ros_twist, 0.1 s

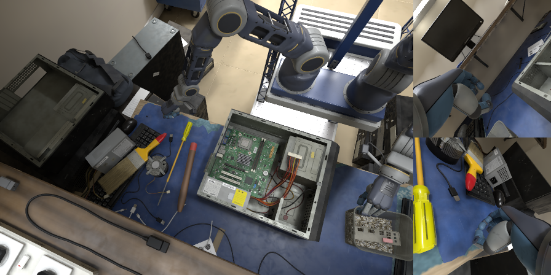R 494 -590 19, 1 0 -100, 60 -80 0, 0, tips 14 30 90, 16 45 92, 5 37 60, -9 34 53. L 668 122 239, 46 -9 -88, -87 18 -47, 6, tips 15 -26 90, 15 -53 91, 5 -37 62, -8 -34 55. Camera 854 -217 959, -31 -19 -93, -36 93 -7

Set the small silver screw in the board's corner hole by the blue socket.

right_twist: {linear: {x: -0.002, y: -0.002, z: 0.017}, angular: {x: 0.00, y: 0.00, z: 0.00}}
right_gripper: {position: 0.000}
right_thumb: {thumb_x: 0.000, thumb_y: 0.000, thumb_z: 0.000}
right_index: {index_x: 0.000, index_y: 0.000, index_z: 0.000}
right_middle: {middle_x: 0.000, middle_y: 0.000, middle_z: 0.000}
right_ring: {ring_x: 0.000, ring_y: 0.000, ring_z: 0.000}
left_twist: {linear: {x: 0.000, y: 0.000, z: 0.000}, angular: {x: 0.00, y: 0.00, z: 0.00}}
left_gripper: {position: 0.006}
left_thumb: {thumb_x: 0.000, thumb_y: 0.000, thumb_z: 0.000}
left_index: {index_x: 0.000, index_y: 0.000, index_z: 0.000}
left_middle: {middle_x: 0.000, middle_y: 0.000, middle_z: 0.000}
left_ring: {ring_x: 0.000, ring_y: 0.000, ring_z: 0.000}
